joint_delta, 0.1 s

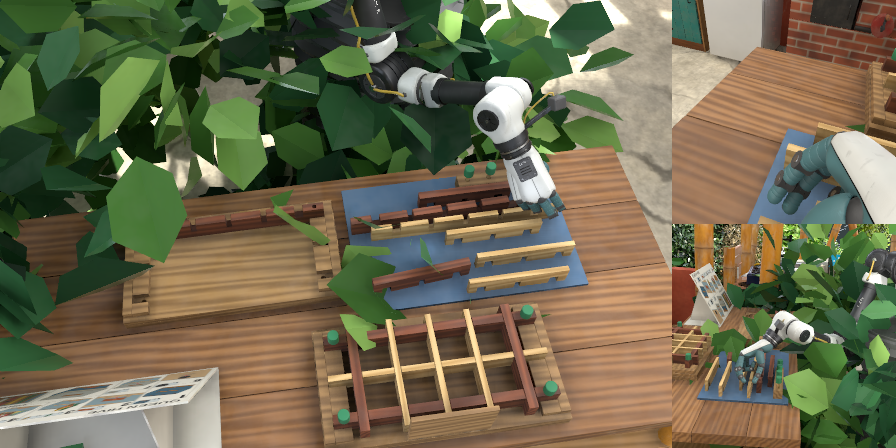R joints 20 6 98 -4 -70 57, 585 -274 67, 36 35 -86, 69 -72 0, 18, tips 15 31 124, 23 64 125, 7 64 125, -10 41 66, -21 39 60. Torso joints 349. Base. Camera 727 -1118 1172, -35 42 -84, 80 59 -4

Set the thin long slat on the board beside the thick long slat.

R489498479496532503501t500499500i500500500m500500500r500500500l500500500 B500500500
